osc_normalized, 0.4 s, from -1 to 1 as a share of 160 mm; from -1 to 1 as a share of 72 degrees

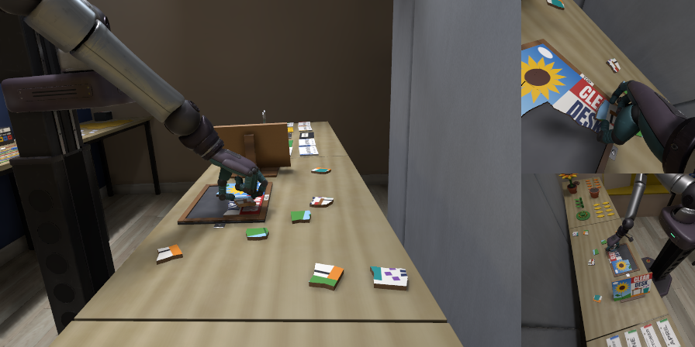R 432 -99 32, 0 0 -100, 99 16 0, 23, tips 17 20 107, 17 72 108, 6 44 64, -10 41 58, -21 40 52. Base. Camera 580 -870 319, -13 95 -27, 99 11 -7

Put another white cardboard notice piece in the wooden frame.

[-0.332, 0.356, -0.032, -0.001, -0.002, -0.116, 0.84, 0.000, 0.000, 0.000, 0.000, 0.000, 0.000, 0.000, 0.006, -0.005, -0.002, 0.006, -0.006, -0.003, 0.008, -0.002, 0.000, 0.000, 0.000]
